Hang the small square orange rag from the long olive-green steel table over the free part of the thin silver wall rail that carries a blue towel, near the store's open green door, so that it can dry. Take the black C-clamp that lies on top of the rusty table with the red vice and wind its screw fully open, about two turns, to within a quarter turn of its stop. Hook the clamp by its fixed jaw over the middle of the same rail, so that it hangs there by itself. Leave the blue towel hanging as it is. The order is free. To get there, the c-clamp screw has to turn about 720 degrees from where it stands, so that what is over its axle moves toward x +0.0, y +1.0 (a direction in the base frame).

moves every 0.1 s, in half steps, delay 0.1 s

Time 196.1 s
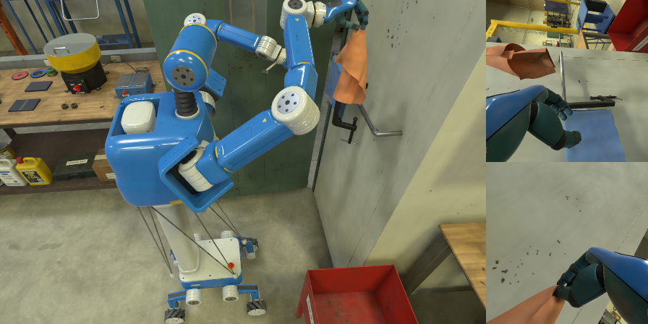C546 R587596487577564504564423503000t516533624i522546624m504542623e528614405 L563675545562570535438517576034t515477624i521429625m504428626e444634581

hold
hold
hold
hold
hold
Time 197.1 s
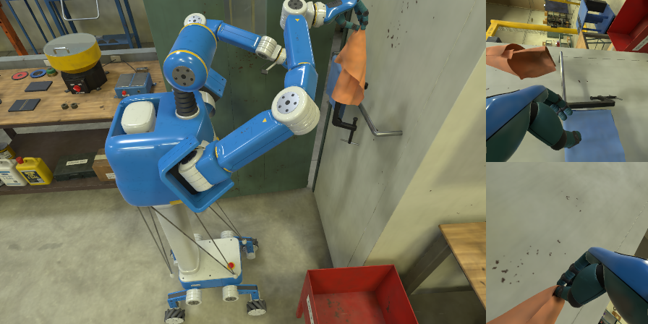C546 R587596487577564504564423503000t516533624i522546624m504542623e528615405 L563675545562570535438517576034t515477624i521429625m504428626e444634581

hold
hold
hold
hold
hold
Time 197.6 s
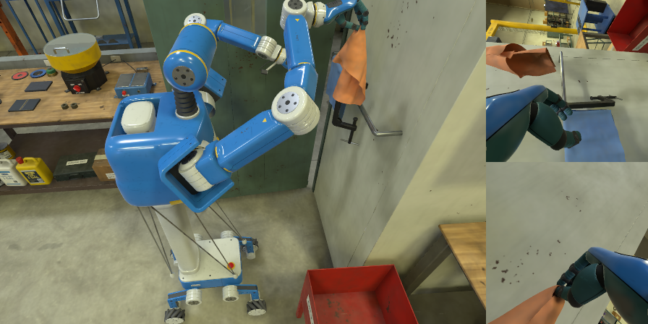C546 R587596487577564504564423503000t516533624i522546624m504542623e528615405 L563675545562570535438517576034t515477624i521429625m504428626e444634581

hold
hold
hold
hold
hold
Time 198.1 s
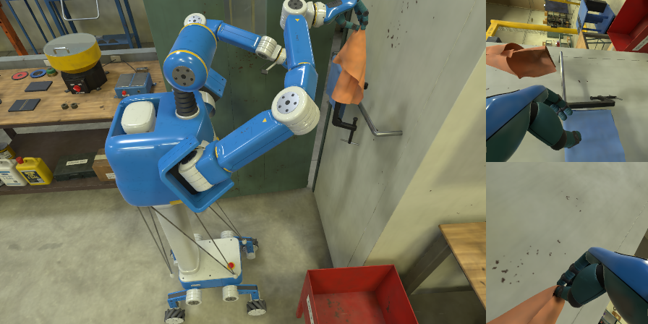C546 R587596487577564504564423503000t516533624i522546624m504542623e528615405 L563675545562570535438517576034t515477624i521429625m504428626e444634581

hold
hold
hold
hold
hold
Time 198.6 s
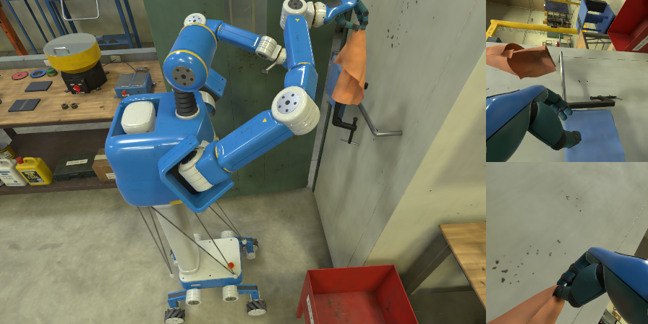C546 R587596487577564504564423503000t516533624i522546624m504542623e528615405 L563675545562570535438517576034t515477624i521429625m504428626e444634581

hold
hold
hold
hold
hold
hold
